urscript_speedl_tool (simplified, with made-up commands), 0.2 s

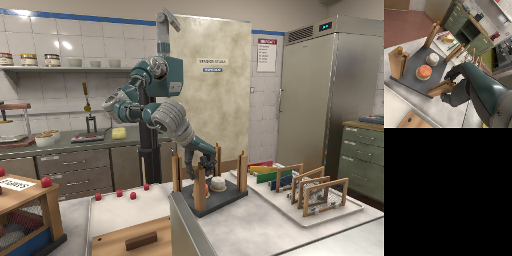R 17 263 592, 0 100 1, 83 -1 56, 35, tips 14 22 124, 23 71 125, 6 72 125, -10 41 60, -22 40 54. Base. Camera 406, 0 19 98, 100 2 0

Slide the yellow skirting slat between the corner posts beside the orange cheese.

speedl(in_tool([0.000, 0.003, -0.005, 0.00, 0.00, 0.00]), a=5)
rq_move(164)
set_thumb([0.000, 0.000, 0.000])
set_index([0.000, 0.000, 0.000])
set_middle([0.000, 0.000, 0.000])
set_ring([0.000, 0.000, 0.000])
set_little([-0.005, 0.004, 0.000])
set_base([0.000, 0.000, 0.00])
